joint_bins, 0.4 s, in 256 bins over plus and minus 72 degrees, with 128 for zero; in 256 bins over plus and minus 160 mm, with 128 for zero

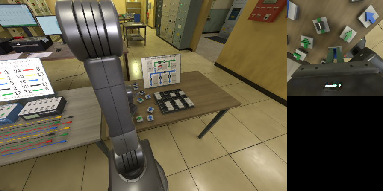R joints -4 21 124 0 35 51, 338 -45 877, 1 0 -100, -74 -67 -1, 9. Torso joints 423. Base. Head -16 43. Camera -90 -23 1469, 70 -20 -69, -28 -96 0

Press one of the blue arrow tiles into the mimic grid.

161 130 116 128 140 77 0 128 128 128 128 128 128
